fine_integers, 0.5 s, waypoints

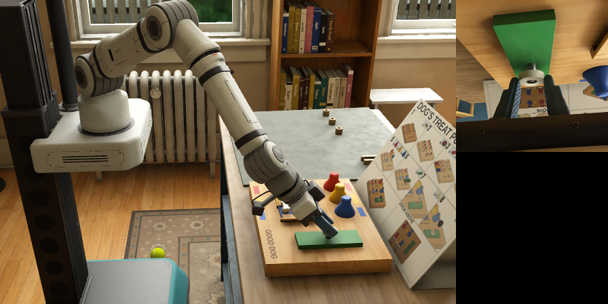R 611 -467 80, 67 4 -74, -5 100 1, 29. Base. Camera 364 -1428 751, 2 89 -45, 100 -2 0
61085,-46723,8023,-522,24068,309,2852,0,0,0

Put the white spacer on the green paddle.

61069,-46713,6554,-523,24067,301,0,7,-1,0
